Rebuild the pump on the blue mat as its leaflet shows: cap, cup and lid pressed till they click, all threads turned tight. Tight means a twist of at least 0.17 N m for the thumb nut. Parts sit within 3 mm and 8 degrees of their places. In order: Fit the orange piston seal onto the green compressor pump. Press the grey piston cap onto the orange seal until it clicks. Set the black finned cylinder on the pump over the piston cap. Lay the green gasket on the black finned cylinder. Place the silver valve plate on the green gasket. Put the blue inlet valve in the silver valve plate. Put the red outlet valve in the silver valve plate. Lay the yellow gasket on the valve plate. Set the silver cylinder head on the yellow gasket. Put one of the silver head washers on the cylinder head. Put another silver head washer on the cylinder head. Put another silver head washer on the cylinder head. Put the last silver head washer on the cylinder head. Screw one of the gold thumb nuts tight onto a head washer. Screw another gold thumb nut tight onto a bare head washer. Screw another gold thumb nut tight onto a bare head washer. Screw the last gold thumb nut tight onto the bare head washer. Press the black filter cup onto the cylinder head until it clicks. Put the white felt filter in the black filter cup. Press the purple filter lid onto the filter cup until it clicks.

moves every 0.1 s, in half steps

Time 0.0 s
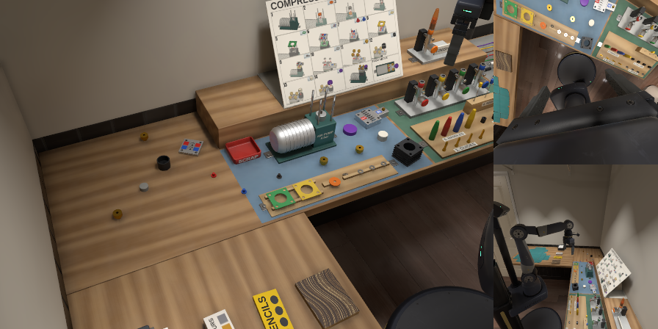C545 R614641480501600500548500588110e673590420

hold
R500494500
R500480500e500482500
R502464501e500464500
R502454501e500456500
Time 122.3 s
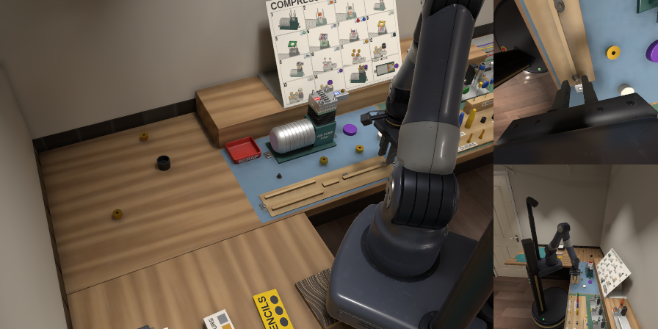C545 R598732489500600500462500592025e591596454

hold
hold
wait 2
R500512500
R498524499
R498526499
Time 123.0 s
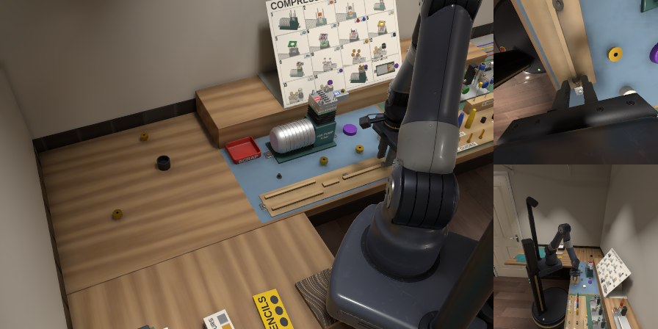C545 R598736489500600500462500592025e592598456

R498522499501500498500
R500514500
hold
hold
R500498497500502500475
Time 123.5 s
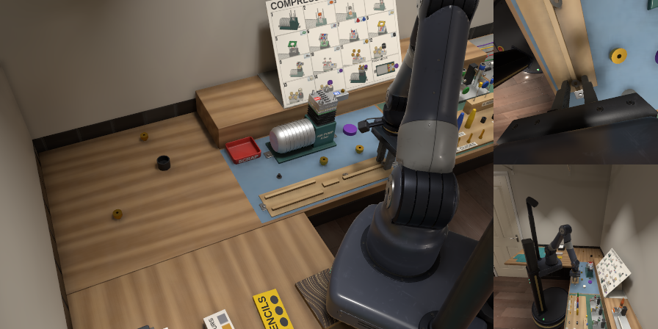C545 R598738489500600500462500592025e592600459

hold
hold
hold
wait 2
R500480500
R496458502
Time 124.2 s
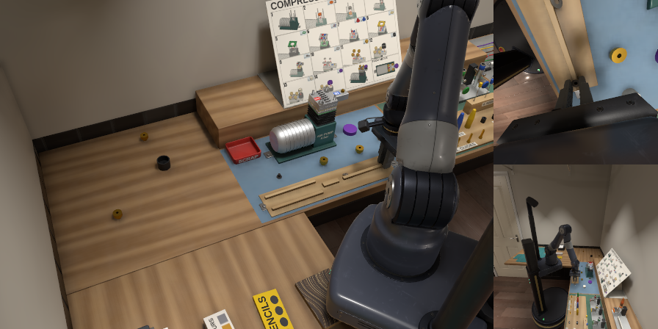C545 R598737489500600500462500593015e592599458

R486434507
R476420514
R461412522
R448410529
R441410534
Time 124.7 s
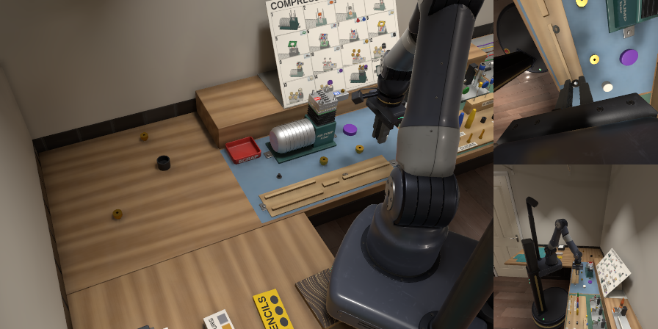C545 R591718493501600501462500593015e585588443

R441414537
R438418538
R434420539
R428428544
R421440549
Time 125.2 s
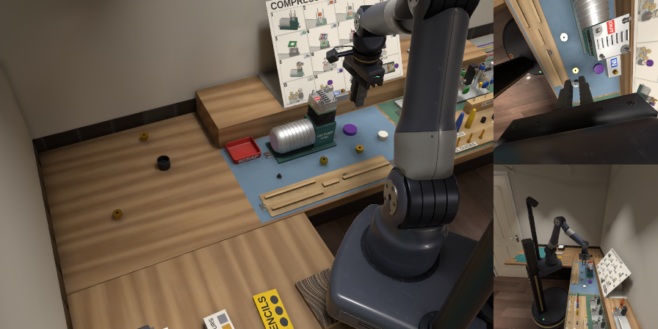C545 R574695503501600500463500593015e578585436

R415460554499500502500
R412482554
R417508551
R431526544
R457538527
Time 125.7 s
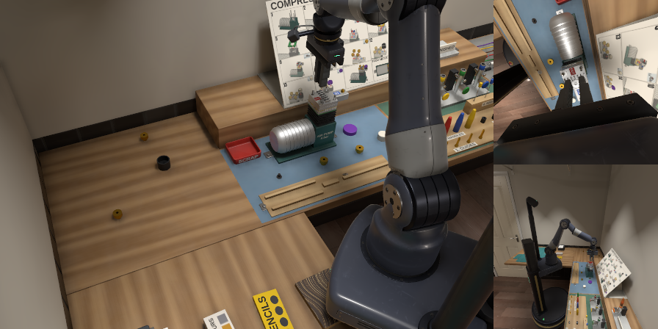C545 R550691519501600499463501593015e569591447

R484538510
R500522500
R503508500
R501500498
hold
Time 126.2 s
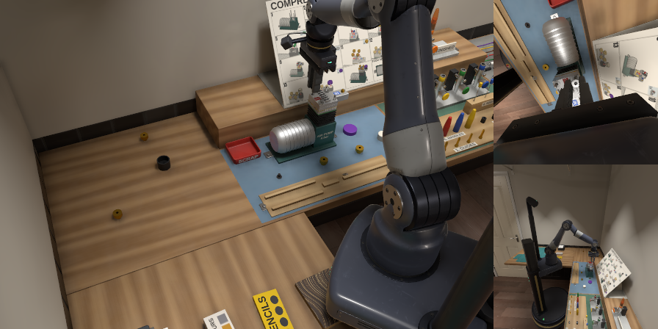C545 R548696520500600500463500593015e567594450

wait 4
R501500498
R503502500
R503504500
R501506498
R500508497
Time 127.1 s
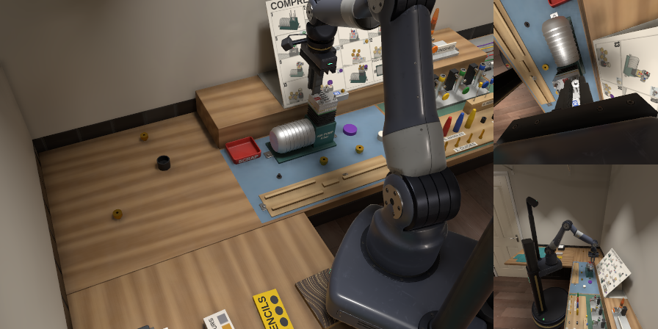C545 R548697520500600500463500593015e567594450

R500508497
R501506498
hold
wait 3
R501502498
R501508498
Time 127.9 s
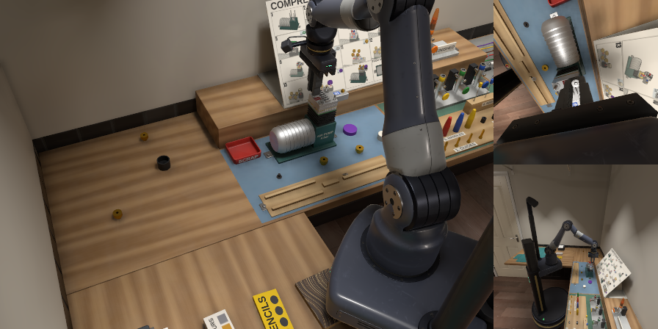C545 R548699520500600500463500593015e567594451

R501510498
R500510500
hold
R501500498500498500510
R501498498
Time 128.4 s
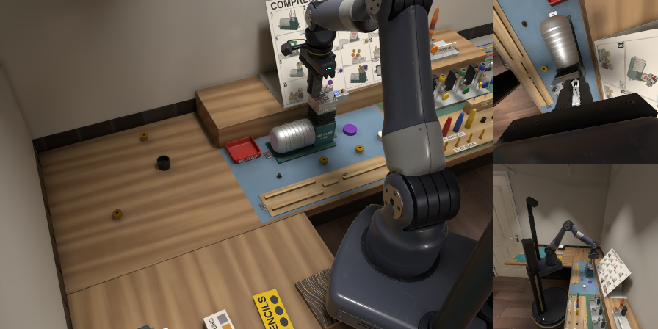C545 R548701520501600500462500592019e567595452

hold
hold
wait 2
R501480498
R501460498500504500500
R505446491500524500500
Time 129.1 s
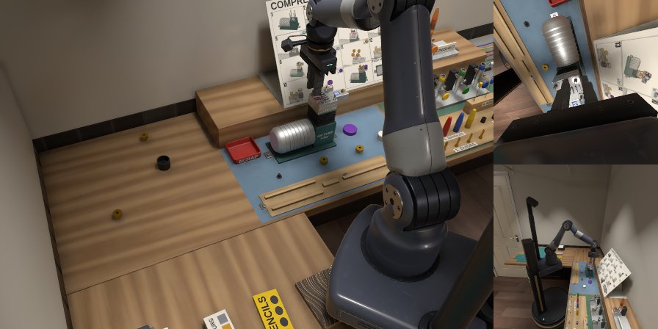C545 R549697520500600500463500593025e567594450

R508448484500548500500
R511462478500570500500
R513480475500586500500
R514492473500594500500
R517496470499598502500
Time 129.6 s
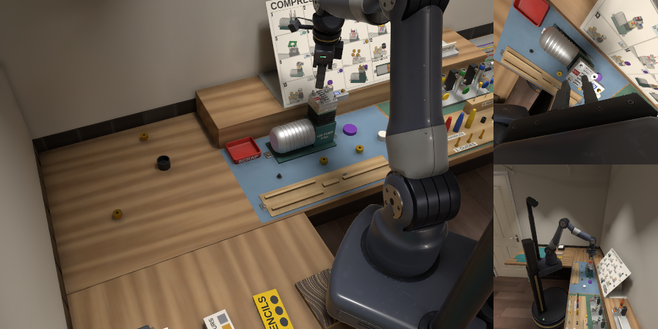C545 R551688515501600500528500596025e570589442

R517500470499602502500
R517506470500602500500
R516510471500602500500
R517514470499602502500
R517520470499602502500
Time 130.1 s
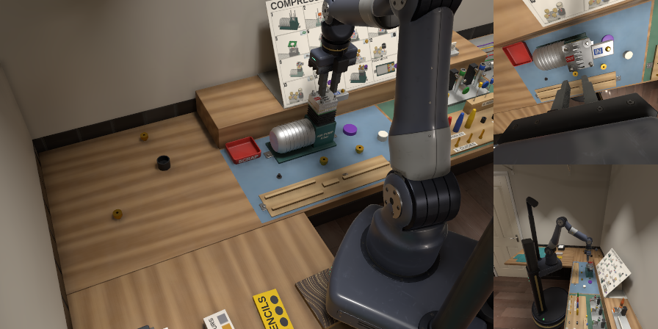C545 R556690507500600500594500533025e572586437

R516524471498602499500
R516528471498602499500
R516530471500602500500
R517534470500602500500
R517536470500602500500
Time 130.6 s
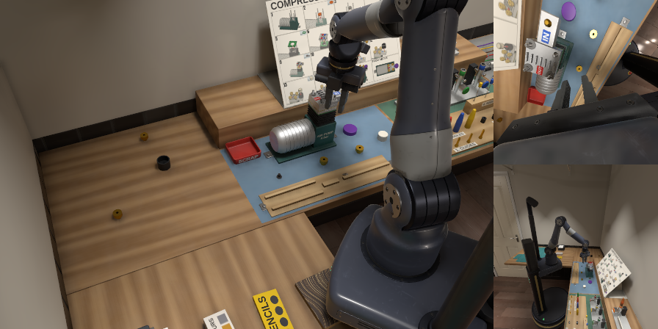C545 R560698499500600500582500442025e573585435

R517540470499602502500
R516540471500602500500
R516544471500602500500
R516544471500600500500
R517544470500602500500
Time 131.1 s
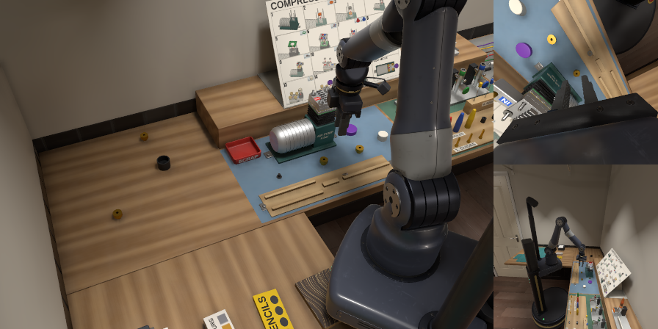C545 R564710491500600500500500400025e574586438

R517544470500602500500
R517546470500602500500
R516546471500600500500
R515554476500592500500
R512558479500580500500
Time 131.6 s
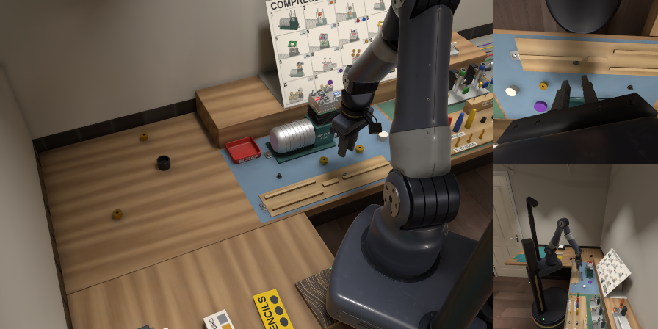C545 R568723484500600500420500439025e574589444

R508554484500552500500
R504542493500524500500
R503524497500508500500
hold
hold
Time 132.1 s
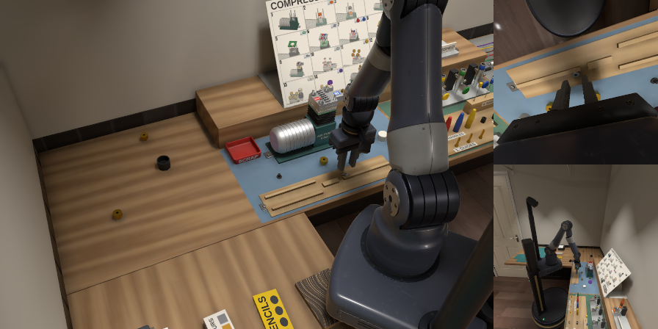C545 R569732481500600500408500462025e574594452

hold
hold
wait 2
R498514499500502500500
R497528497
R498532499
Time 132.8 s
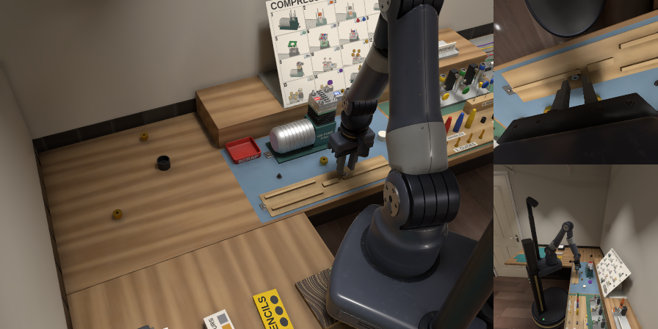C545 R569736481500600500407500462025e573596455

R500526500
R501514498
hold
R500500497
R500500497500500500475
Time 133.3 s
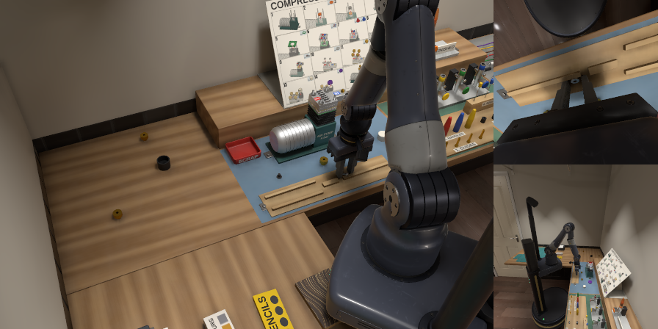C545 R569739481500600500407500462025e572599458

hold
hold
hold
hold
hold
R500480500
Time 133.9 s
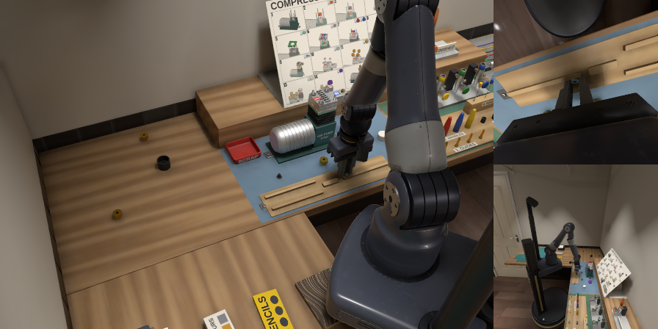C545 R569739481500600500407500462015e572599458

R500458503500498500500
R499434507502490501500
R497418516503480505500
R493406528507466511500
R491402536510456513500
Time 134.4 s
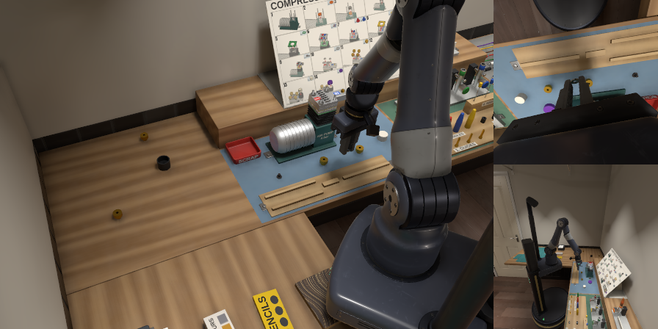C545 R568718486495600503417497445015e576588442

R490398541511448514500
R489398545513444516500
R488404550513438519500
R488416550511434522500
R487430551508430522500
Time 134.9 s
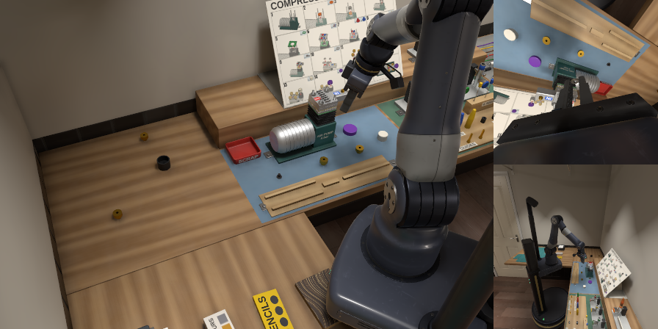C545 R566695497477597506454495412015e580582429

R485448550505428525500
R484470551503424528500
R487488551502424533500
R488512547503430534500
R490530538506440531500
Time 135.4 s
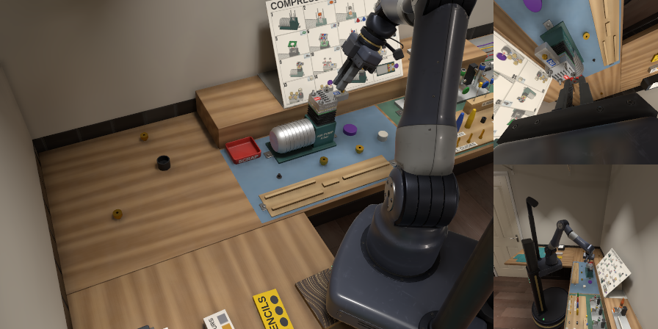C545 R562689512452586483527496404015e584591448

R492540522505464519500
R496538507502486510500
R500524500
hold
hold
hold
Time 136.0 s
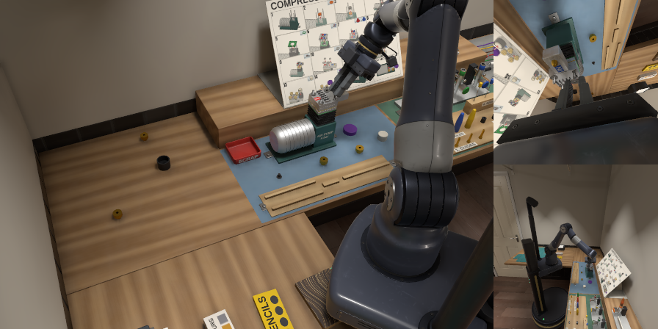C545 R561696514448583479538500407015e586598457

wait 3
R500500497
R500504497
R500506497
R500508497
R498508499
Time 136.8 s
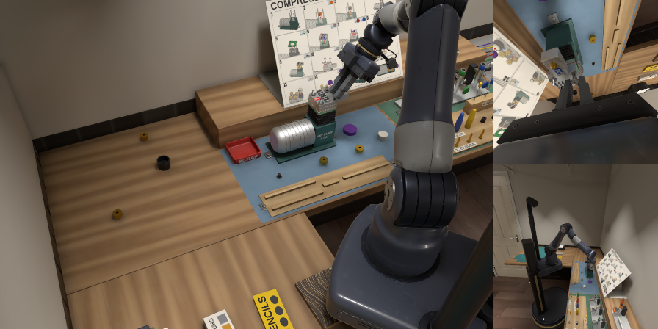C545 R561697514448583479538500407015e586598458

R500508500501500498500
hold
hold
hold
R498504499
R498508499
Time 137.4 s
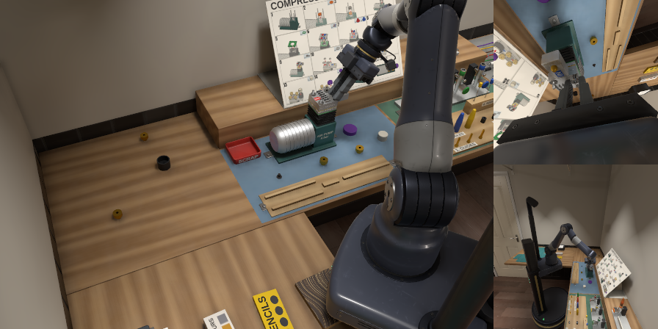C545 R561699514449583479538500407015e586598458

R500508497
R501502498500500500510
hold
hold
hold
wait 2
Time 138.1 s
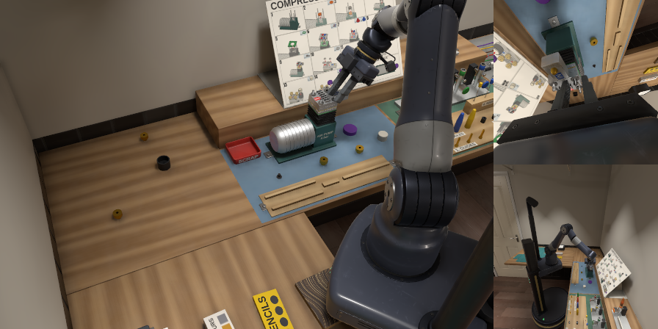C545 R561699514449583479538500407025e586599459

R500478497
R501458498503496500500
R511454493515478497500
R520464488531456494512
R530490483542434490500
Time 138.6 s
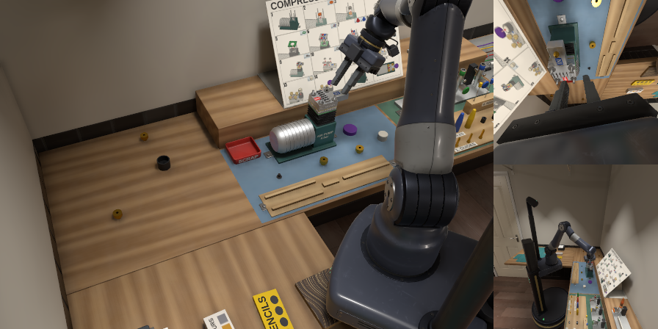C545 R563691513454587481553510416030e585594453

R537514483549416488500
R541528482548404485500
R541532482545400483500
R540534483538400485500
R540534483532398483500
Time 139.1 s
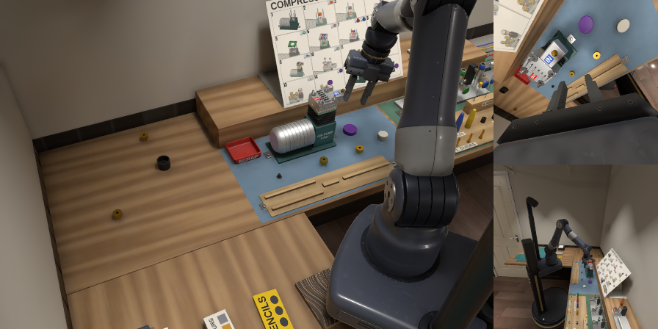C545 R574698508479597490598521494037e583590446

R537540483527402483500
R533546485521408484500
R530556488515418484500
R524562489509430486500
R516566493505452491500
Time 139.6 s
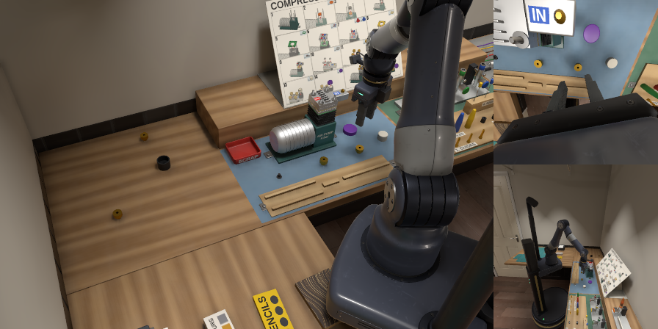C545 R583712505498600498571503570037e582591448

R508566496504474495500
R503562497503490497500
R501558498
R501550498
R501542498500500500500
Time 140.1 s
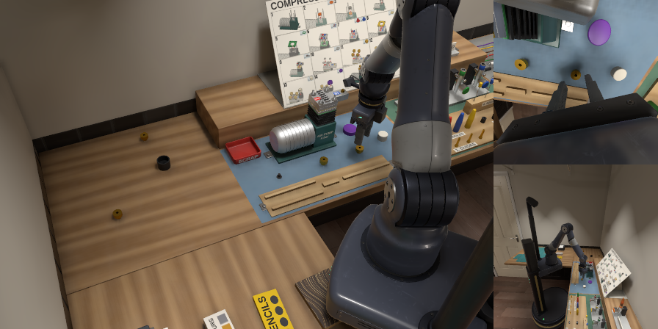C545 R584729504500600500562500578037e582598458

R500522500
R500506500
hold
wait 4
R498516499
R498530499
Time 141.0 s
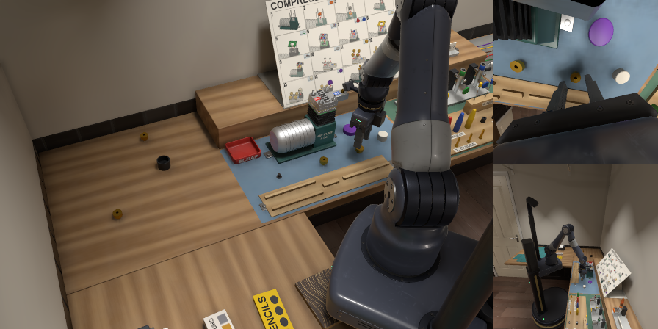C545 R584731504500600500562500579037e582601461

R500534500
R500528500
R500516500
hold
hold
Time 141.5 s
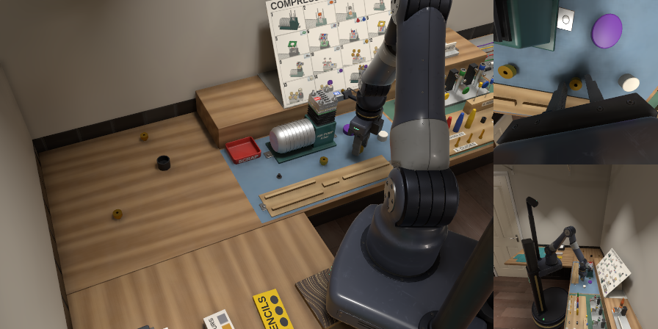C545 R584739504500600500562500579037e582605465

R500498497502500501463
hold
hold
R500500500
hold
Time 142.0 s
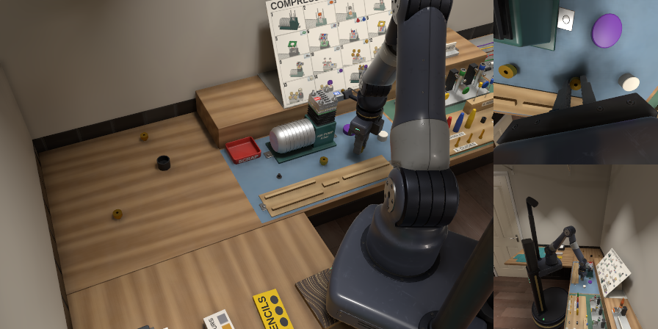C545 R584738504500600500562500579020e583604465

hold
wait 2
R500480500
R498456499500496500500
R493432499500486500500
R484414500500472500500
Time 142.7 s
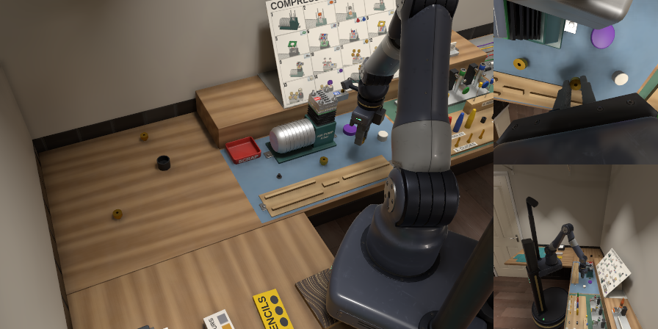C545 R583728505500600500556500583020e582599459

R475402503500452500500
R469396503500436500500
R465394505500426500500
R462396505500422500500
R457404506498414499500
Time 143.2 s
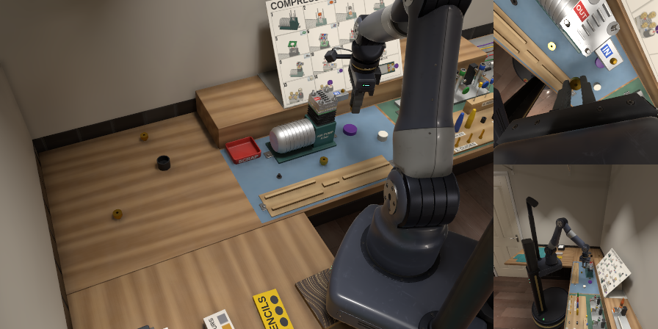C545 R575702506500600500502500600020e579587442

R452412508500404500500
R450430508500398500500
R451454506500398500500
R451476509500396500500
R451494509500398500500
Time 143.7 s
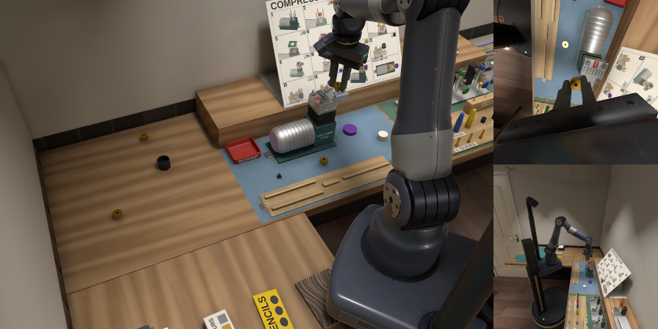C545 R560686509501600500415501553020e574585436

R454510509500404500500
R458520507502414501500
R473532504502442501500
R487536503502470501500
R496524499500490500500
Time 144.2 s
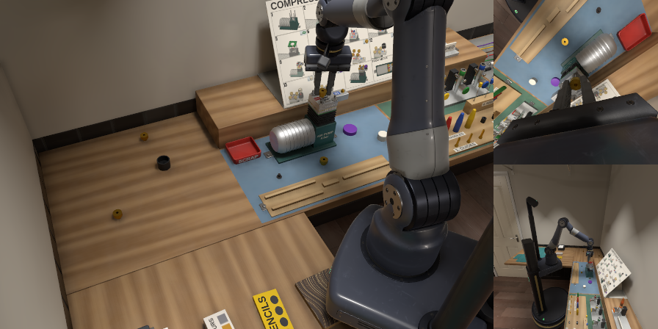C545 R552693510500600500400500500020e570588441

R498508499500498500500
hold
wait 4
R501500498
R502502501
R502506501
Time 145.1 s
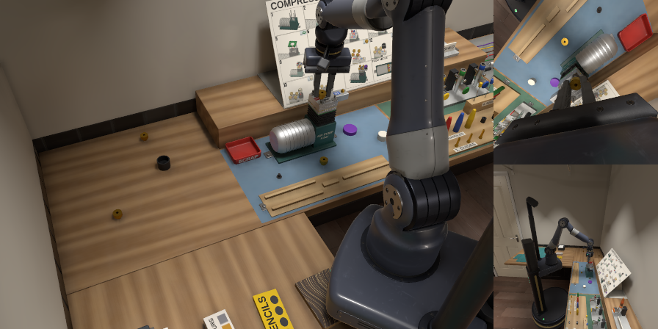C545 R552694510500600500400500500020e570588442

R500508500
R501508498
R501508498
hold
hold
